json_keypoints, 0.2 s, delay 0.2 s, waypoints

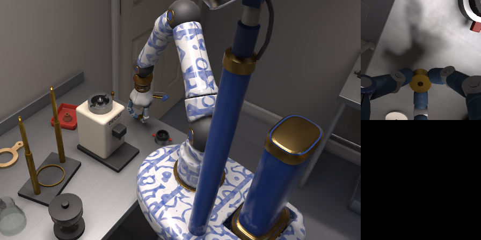R 473 -153 51, 3 -3 -100, -15 99 -3, 19, tips 0 -19 146, 15 9 146, -14 8 146. Base. Camera -325 655 1073, 44 -60 -67, -74 -67 11
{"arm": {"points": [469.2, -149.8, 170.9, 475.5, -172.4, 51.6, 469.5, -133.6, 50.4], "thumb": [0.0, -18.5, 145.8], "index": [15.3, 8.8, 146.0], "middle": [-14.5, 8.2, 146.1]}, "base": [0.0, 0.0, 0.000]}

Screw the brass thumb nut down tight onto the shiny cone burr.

{"arm": {"points": [458.1, -140.8, 229.0, 478.7, -158.9, 111.5, 468.5, -136.1, 108.9], "thumb": [0.0, -5.8, 140.0], "index": [-0.8, -0.6, 136.9], "middle": [2.1, -1.4, 136.4]}, "base": [0.3, 0.2, 0.001]}
